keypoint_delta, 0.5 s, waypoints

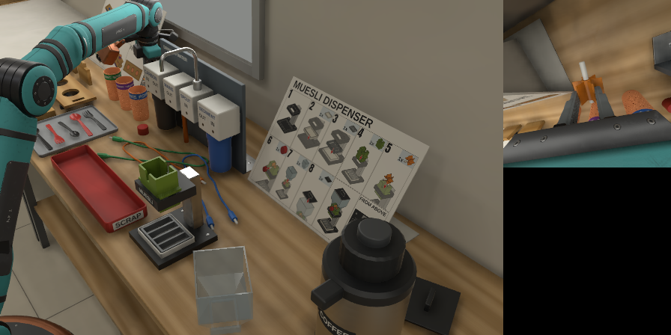R -344 738 1597, -8 99 12, 51 15 -85, 29. Base. Camera 835, 0 57 82, 100 0 0

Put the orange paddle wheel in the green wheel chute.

R487364412537505489484497493 B500500500
